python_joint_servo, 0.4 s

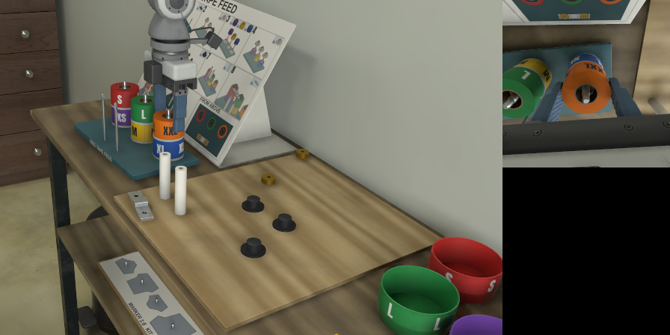R joints 11 33 124 -1 23 -15, 478 -82 907, -1 0 -100, 8 -100 0, 57. Torso joints 571. Camera 41 -984 1319, 51 73 -45, 84 -54 7
arm.servo_j([0.193, 0.573, 2.170, -0.013, 0.406, -0.260])
arm.gripper.move(0.057)
torso.move(0.571)

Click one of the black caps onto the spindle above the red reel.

arm.servo_j([0.193, 0.573, 2.171, -0.014, 0.406, -0.259])
arm.gripper.move(0.072)
